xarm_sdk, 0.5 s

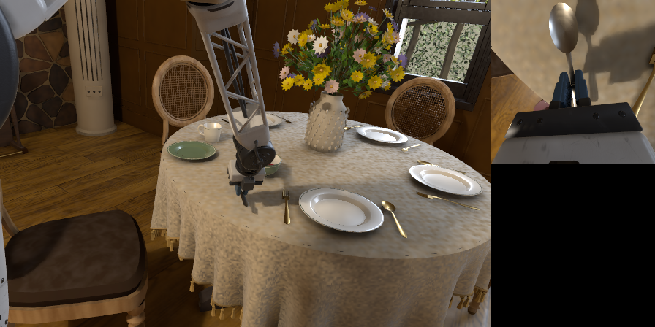R 774 221 52, 29 34 -89, 76 -65 0, 10. Camera 32 -299 537, 75 52 -41, 60 -80 9
arm.set_servo_cartesian([774.3, 220.8, 52.0, -180.0, -26.8, 49.7])
arm.set_gripper_position(94)

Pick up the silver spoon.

arm.set_servo_cartesian([831.1, 228.1, 129.9, -179.9, -13.2, 43.0])
arm.set_gripper_position(0)
